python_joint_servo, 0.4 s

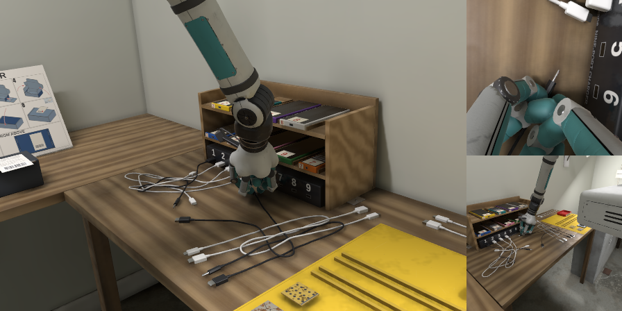R joints 4 66 87 -126 -28 165, 666 55 13, 19 37 -91, 80 -59 -7, 7, tips 0 -9 141, -21 7 90, 9 12 147, 11 3 117, 10 -9 115. Torso joints 808. Base. Camera 159 -779 459, 45 82 -34, 86 -50 -7
arm.servo_j([0.067, 1.143, 1.519, -2.201, -0.486, 2.879])
arm.gripper.move(0.007)
arm.move_thumb(0.000, -0.009, 0.141)
arm.move_index(-0.021, 0.007, 0.090)
arm.move_middle(0.009, 0.012, 0.147)
arm.move_ring(0.011, 0.003, 0.117)
arm.move_little(0.010, -0.009, 0.115)
torso.move(0.808)
base.move(0.000, 0.000, 0.000)

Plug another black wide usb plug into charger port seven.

arm.gripper.move(0.000)
arm.move_thumb(0.000, 0.000, 0.137)
arm.move_index(-0.020, 0.007, 0.093)
arm.move_middle(0.007, 0.010, 0.147)
arm.move_ring(0.010, -0.002, 0.113)
arm.move_little(0.012, -0.004, 0.110)
